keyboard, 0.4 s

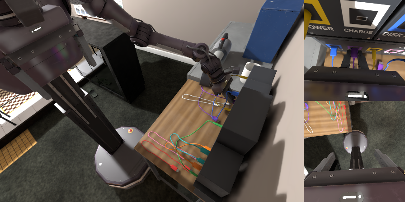R -214 181 242, 0 100 0, -62 0 -78, 110. L 304 601 452, 51 77 -39, -60 0 -80, 18. Base. Camera 676, -12 77 63, 99 16 0

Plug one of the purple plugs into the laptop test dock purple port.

L> d1 s1 z13
